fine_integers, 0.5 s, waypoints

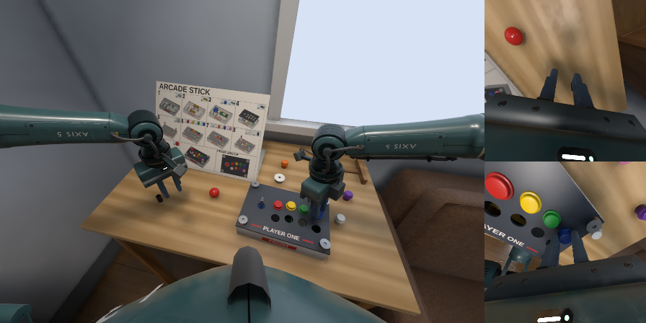R 381 -197 79, -16 -14 -98, 66 -75 0, 21. L 428 212 92, 0 -1 -100, -64 77 0, 27. Base. Camera 111 2 513, 72 2 -69, 3 -100 0
38082,-19651,7859,28576,10818,-2991,2145,42752,21162,9167,10720,-29493,80,2695,0,0,0

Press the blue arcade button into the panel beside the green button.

38070,-19657,7293,28572,10826,-2973,1596,42783,21143,9143,10718,-29494,81,2695,-14,8,0
